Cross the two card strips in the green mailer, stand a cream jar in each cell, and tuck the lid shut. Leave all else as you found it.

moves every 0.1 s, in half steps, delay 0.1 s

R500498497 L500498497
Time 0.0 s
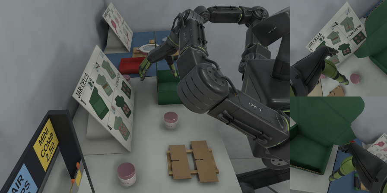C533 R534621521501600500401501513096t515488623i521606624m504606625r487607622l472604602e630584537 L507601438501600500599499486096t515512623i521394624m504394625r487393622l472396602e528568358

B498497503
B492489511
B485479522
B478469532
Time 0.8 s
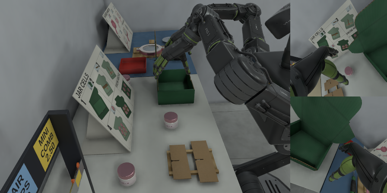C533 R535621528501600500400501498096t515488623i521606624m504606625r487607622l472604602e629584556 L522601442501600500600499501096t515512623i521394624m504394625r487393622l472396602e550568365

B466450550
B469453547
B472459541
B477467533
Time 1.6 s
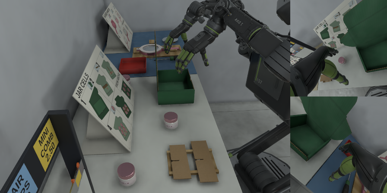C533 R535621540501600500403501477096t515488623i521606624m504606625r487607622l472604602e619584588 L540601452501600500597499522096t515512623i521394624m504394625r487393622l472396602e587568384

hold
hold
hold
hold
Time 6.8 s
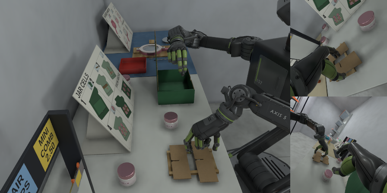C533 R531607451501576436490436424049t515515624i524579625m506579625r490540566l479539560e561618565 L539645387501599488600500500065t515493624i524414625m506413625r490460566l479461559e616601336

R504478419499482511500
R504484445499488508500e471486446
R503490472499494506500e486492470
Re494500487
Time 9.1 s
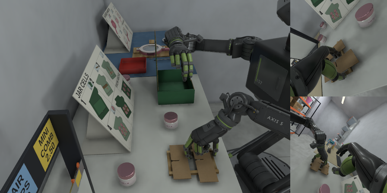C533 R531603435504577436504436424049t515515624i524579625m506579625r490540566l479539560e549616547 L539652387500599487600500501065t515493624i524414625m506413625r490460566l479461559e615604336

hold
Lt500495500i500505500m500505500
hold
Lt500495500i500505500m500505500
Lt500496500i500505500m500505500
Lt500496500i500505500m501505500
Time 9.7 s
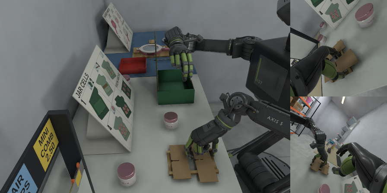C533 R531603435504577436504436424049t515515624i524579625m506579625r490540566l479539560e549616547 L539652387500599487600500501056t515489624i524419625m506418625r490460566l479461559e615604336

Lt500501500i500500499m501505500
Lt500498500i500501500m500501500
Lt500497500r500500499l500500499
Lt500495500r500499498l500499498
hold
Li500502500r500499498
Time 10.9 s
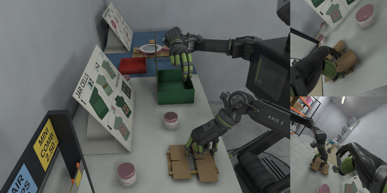C533 R531603435504577436504436424033t515523625i524571626m506570626r490540566l479539560e549616547 L539650387500599487600500501054t515488625i524420626m506420626r490459563l479460557e615603336

Rt500503499i500497499m500497499r500500499l500500499 L506446511505510506500
Rt501514497i499489498m500490498r500500498l500500498 L508446516508518509500
Rt499496501i500499500m500500501r500500501l500500501 L511454522512526511500
Rt500505500i500498500m500498500r499500500l501500500 L512462527513530513500
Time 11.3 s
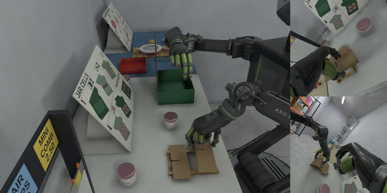C533 R531603435504576436504436424020t515531623i523565625m506565624r490540565l478539559e549616547 L540640389495599491600505493054t515488625i524420626m506420626r490459563l479460557e619601335

Rt499493502i501504501m500503501r500500502l501500501 L512466527513532513500
Rr500500501 L512464527513532515500
L513464528513532515500
L513466528514532514500
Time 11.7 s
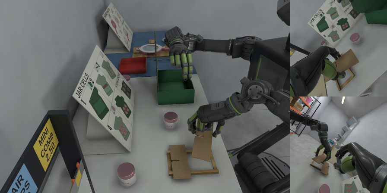C533 R531603435504577436504436424022t515529624i524566625m506566625r490540566l479539559e549616547 L542632395484599503594517471054t515488625i524420626m506420626r490459563l479460557e625603332

L510466528514532514500
L510466528514532514500
L512466527514530514500
L512466527514530514500
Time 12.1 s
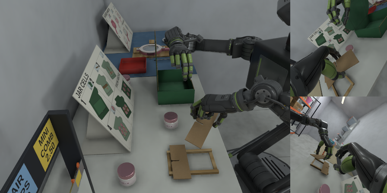C533 R531603435504577436504436424025t514527624i524567625m506566625r490540566l479539559e549616547 L544624402476595519582530452054t515488625i524420626m506420626r490459563l479460557e629605331

L509470526516532516500
L508478525516532516500
L508484522514532514500
L507488521514532514500t501497500l500500499
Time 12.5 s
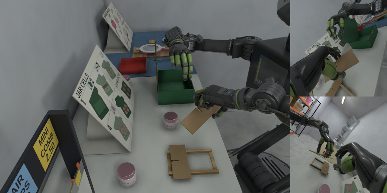C533 R531603435504577436504436424025t514527624i524567625m506566625r490540566l479539559e549616547 L545618408471589535565545438054t515488625i524420626m506420626r490459563l479460557e630608330

L505492522516530516500e491520502
L505494522516530516500
L505494522514532514500
L506494523514532514500
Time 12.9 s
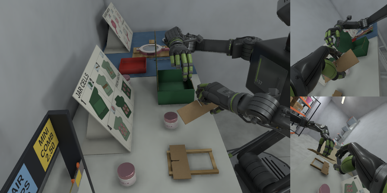C533 R531603435504577436504436424025t514527624i524567625m506566625r490540566l479539559e549616546 L546616413472581552543559432054t516488625i524420626m506420626r490459563l479460556e628613331

L505494525516532516500
L503494523516530516500
L502496524514528514500e461550519
L503498526513526513500e459554523
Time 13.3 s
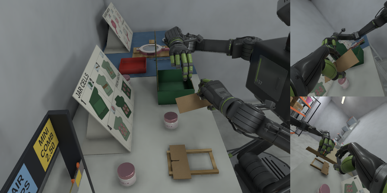C533 R531603435504577436504436424025t514527624i524567625m506566625r490540566l479539559e549616546 L547614418477571567519571432054t516488625i524420626m506420626r490459563l479460556e621621333

L502504524509520508500e464542522
L499506521505512503500e474526516
L500504513503506503500e485512510
Le495506504
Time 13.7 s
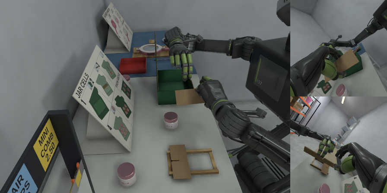C533 R531603435504577436504436424025t514527624i524567625m506566625r490540566l479539559e549616547 L547615423483564575505577436054t516488625i524420626m506420626r490459563l479460556e614630337

hold
R503500500
hold
R502506496
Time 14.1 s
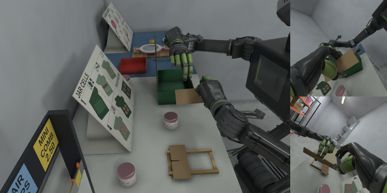C533 R531603435504577436505436424025t514527624i524567625m506566625r490540566l479539559e549616546 L547615424483563575503577436054t516488625i524420626m506420626r490459563l479460556e614631338

R502516490
R505528481499500498500
R504534473e495512488
R503536472499500498500
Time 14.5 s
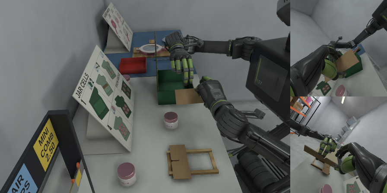C533 R532608431504576435504435424025t514527624i524567625m506566625r490540566l479539559e549618545 L547615424483564575503577436054t516488625i524420626m506420626r490459563l479460556e614631338

R504530476
R503522482
R502512490
R502504496
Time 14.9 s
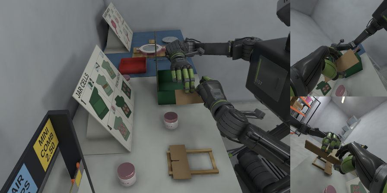C533 R532614426505576435504435424025t514527624i524567625m506566625r490540566l479539559e548620542 L547615424483564575503577436054t516488625i524420626m506420626r490459563l479460556e613631338

hold
R501498502
hold
Rt501506500i500496500m500496500
hold
Rt500506500i500496500m500496500
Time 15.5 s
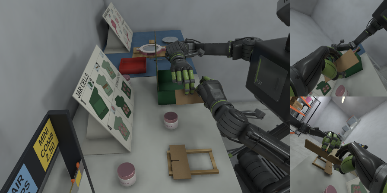C533 R532615426505576435504435424024t515528625i524566625m506566625r490540566l479539559e548621542 L547615424483564575503577436054t516488625i524420626m506420626r490459563l479460556e614631338

Rt500505500i500495500m500496500
Rt500504500m500496500
Rt500505500i500495500m500496500
Rt500505500i500495500m500495500
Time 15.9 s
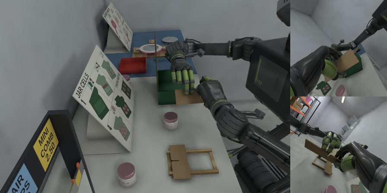C533 R532615426505576435504435424011t515535625i524560625m506560625r490540566l479539559e548621542 L547615424483564575503577436054t516488625i524420626m506420626r490459563l479460556e614631338

Rt500505500i500495500m500496500
Rt500505500i499495500m500495500
Rt500504500i499495500m500495500
Rt500503499i499499500m500499500
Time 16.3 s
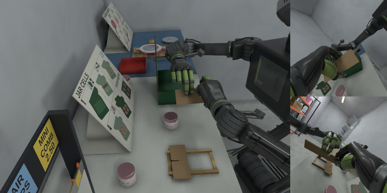C533 R532615426505576435504435424001t515539625i524555626m506556625r490540566l479539559e548621542 L547615424483564575503577436054t516488625i524420626m506420626r490459563l479460556e614631338

Rt501508497i499498499m500498498r500500499l500500499
Rt501513495i499496498m500497497r500500497l500500497
Rt501513495i499495497m500495497 Lt499497500
Ri499494498r500500497
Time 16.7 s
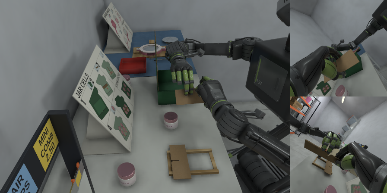C533 R532615426505576435504435424000t515541624i523555626m506555625r490540565l479539558e548621542 L547615424483564575503577436054t516488625i524420626m506420626r490459563l479460556e614631338

Rm499494497r500500497l501501498
Ri499494498l501501498
Rr500500497l501501498
Rr500500497l500500498
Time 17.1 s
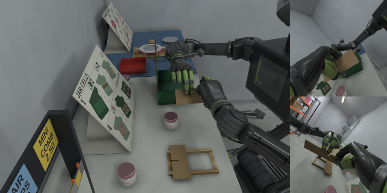C533 R532615426505576435504435424000t515541624i524554626m506555625r490540561l479540555e548621542 L547615424483564575503577436054t515489625i524420626m506420626r490459563l479460556e614631338

Li500501500
Rr500501497l500500498 Lt500499500
Lt500501500i500499500m500499500
Lt500504500i500497500m500496500
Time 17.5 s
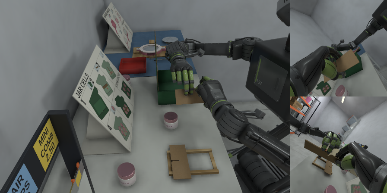C533 R532615426505576435504435424000t515541624i524554625m506555625r491540558l479540553e548621542 L547615424483564575503577436054t515489625i524420626m506420626r490459563l479460556e614631338

Rr499501499l500501499 Lt500505500i500494500m500494500
Lt500505500i500493500m500494500r500500502l500500501
Lt500502500l500500502
Rr500502499l500501499 Li500498500l500501502
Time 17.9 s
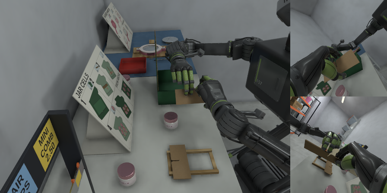C533 R532615426505576435504435424000t515541624i524554625m506555625r490541557l478541552e548621542 L547615424483564575503577436065t515494625i524414626m506414626r490459564l479460557e614631338

Lr500501502l500500502
Ll500500501
hold
L503494497
L504490492e503506500
L505482481499498498500e503506500
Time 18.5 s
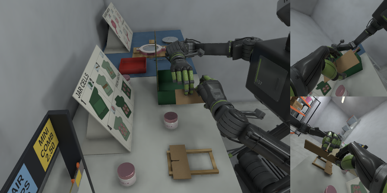C533 R532615426505576435504435424000t515541624i524554625m506555625r490543556l478542551e548621542 L548615423483564575503577436066t515494625i524413626m506413626r491460566l478460559e614631337

L503482472498494494500e509506498
L498490466495486491500e519502492
L492500465493480488500
R503498503 L486510467490474485500
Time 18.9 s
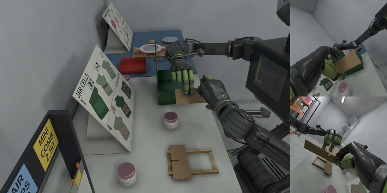C533 R532615426505576435504435424000t515541624i524554625m506555625r490543556l478542551e548621542 L547612417482566573510575435066t515494625i524413626m506413626r491460566l478460559e616632337

R501496504502504499500 L482516468489472483500
R501492507506510495500 L480518470489470480500
R500490513511518494500 L480520470489470480500
R501486517514524491500 L480520470488470482500
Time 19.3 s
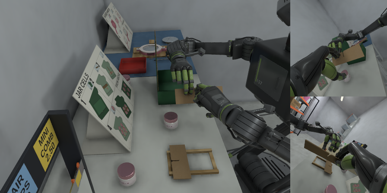C533 R532614427504577437500437423000t515541624i524554625m506555625r490543556l478542551e548619543 L543616410477574564533567434066t515494625i524413626m506413626r491460566l478460559e622627333

R498484520517528489500 L479518468488468482500
R498484520518530488500 L479518468489468483500
R498486520518530488500 L480518470489470483500
R497486518518530488500e513438503 L479520471488470482500
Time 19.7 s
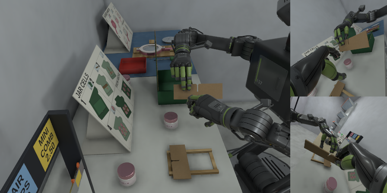C533 R531612431498584446479447418000t515541624i524554625m506555625r490543556l478542551e550606548 L538621402475582551557555439066t515494625i524413626m506413626r491460566l478460559e626622332

R497484518520530489500 L477520469488470482500
R498484520520530489500 L479518468489470480500
R498486520518532488500 L479518471489468480500
R497486518517532489500 L479520471488468482500e487480503
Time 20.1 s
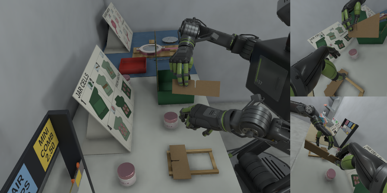C533 R530610435495592460456462419000t515541624i524554625m506555625r490543556l478542551e553593548 L533627394478590538577540450066t515494625i524413626m506413626r491460566l478460559e625618331

R498488517515530490500 L477520469488470482500e484478503
R503490513511530491500 L477518469488470482500
R506494511503532495500 L479518471488470482500
R512498505496534498500 L477520469488470482500
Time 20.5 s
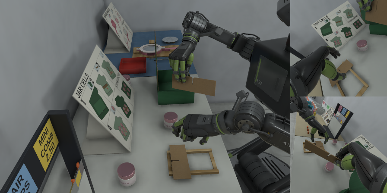C533 R529608439494596472435475428000t515541624i524554625m506555625r490543556l478542551e555585545 L528632387484595526591524467066t515494625i524413626m506413626r491460566l478460559e622614332

R517502502490534500500 L477520472488470482500
R517504499487534503500 L477520472489470483500
R517504499487534503500e504478486 L479524471489472483500
R517504499487536503500e503474479 L484530477490478485500
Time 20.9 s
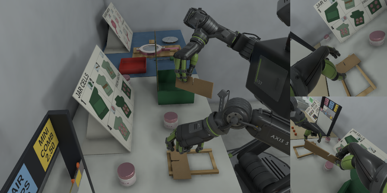C533 R531608439486594468419471449000t515541624i524554625m506555625r490543556l478542551e556581544 L523637380493599515599509488066t515494625i524413626m506413626r491460566l478460559e615612335

R519504498486536501500 L489534486492484491500
R520506499486534501500 L495528494496490495500
R519506498487534503500 L499518498
R517504499487534503500 L501506502
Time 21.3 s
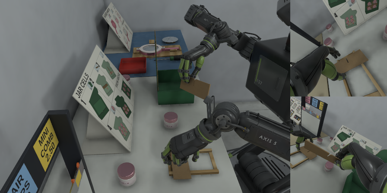C533 R535609439476590464409466476000t515541624i524554625m506555625r490543556l478542551e556576538 L520644375500600509600500501066t515494625i524413626m506413626r491460566l478460559e611612337

R514502499488530502500
R513502500491522502500
R508500501496514501500 L501498502
R504500502t500511496i498494497m500495498
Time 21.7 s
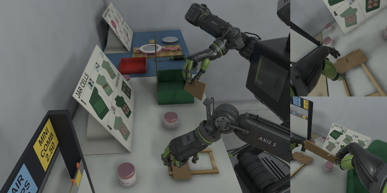C533 R537610438465586463407463499000t515541624i524554625m506555625r490543556l478542551e556573530 L520645375500600509600500501066t515494625i524413626m506413626r491460566l478460559e611613337

R501500502500502500500
hold
hold
L501504504
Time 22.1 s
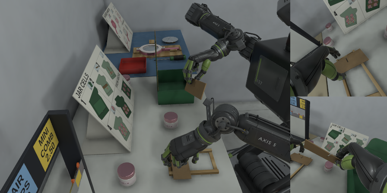C533 R537611438464586463407462503000t515541624i523554625m506555625r490543556l478542551e556573528 L520646375500600509600500501066t515494625i524413626m506413626r491460566l478460559e611613337

L499514506
L498522504
L498524504
L498520504
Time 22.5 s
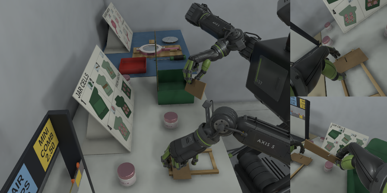C533 R537611438464586464407462502000t514541624i523554625m506555625r490543556l478542551e556573528 L520649376500600509600500501066t515494625i524413626m506413626r491460566l478460559e611614337

L501512504
L503504503
hold
hold
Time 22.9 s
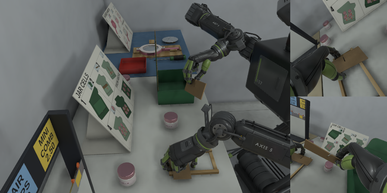C533 R537611438464586464407463502000t514541624i523554625m506555625r490543556l478542551e556573528 L519652376500600509600500501066t515494625i524413626m506413626r491460566l478460559e611615337

hold
Lt500496500i500504500m500505500
hold
Li500504500m500505500
Lt500497500i500504500m500505500
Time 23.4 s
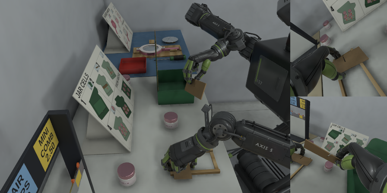C533 R537611438464586464407463502000t514541624i523554625m506555625r490543556l478542551e556573528 L519652376500600509600500501060t515491625i524416626m506417626r491460566l478460559e611615337

Lt500496500i500505500m500505500
Li500505500m500506500
Lt500501500i500505500m500501500
Lt500500499i500501500m500501500
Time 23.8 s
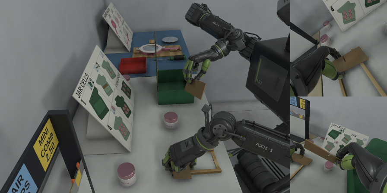C533 R537611438464586464407463502000t514541624i523554625m506555625r490543556l478542551e556573528 L519652376500600509600500501054t515489625i524421626m506421626r491460566l478460559e611615337

Lt500497500m500501499r499500499
Lm500502499r499499498l501500499
Lt500495500i499501499m500503499l501500498
Lr500499498
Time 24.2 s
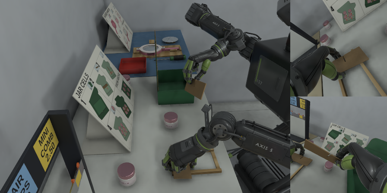C533 R537611438464586464407463502000t514541624i523554625m506555625r490543556l478542551e556573528 L519652376500600509600500501054t515489625i524421626m506421625r490460565l479460559e611615337

Lr500500498
Lt500497500i500502500l500500499
Ri500494498m500494497
L501494502
L501488502
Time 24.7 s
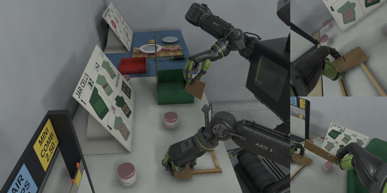C533 R537611438464586464407463502000t515541624i524554625m506555625r490543556l478542551e556573528 L519652376500600509600500501053t515489624i524421625m506421625r490460563l479460557e611615337

L503474503
L507456502502498499500
L520440502509496498500
L538428499516494497500
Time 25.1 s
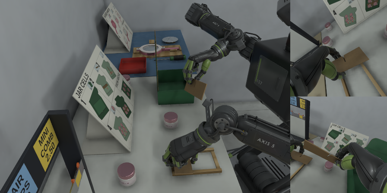C533 R537611438464586464407463502000t515541624i524554625m506555625r490543556l478542551e556573528 L520645376500599511600499502053t515490625i524421625m506422625r490460563l479460557e611614337

L558422499523492497500e544474482
Rt501511497i498495499m499493497 L573424497529490494500
L578426498535490492500
L581428498536490494500
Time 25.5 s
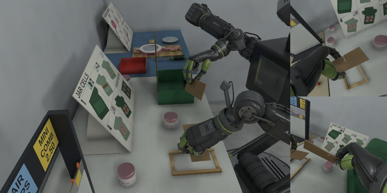C533 R537611438464586463407462502000t515541624i524554625m506555625r490543556l478542551e556573528 L534629376502596529600495508053t515490625i524421625m506422625r490460563l479460557e620609333

L582428500535488492500
L582428500535488492500
R503498503 L582426500535490492500
L582428500535490492500
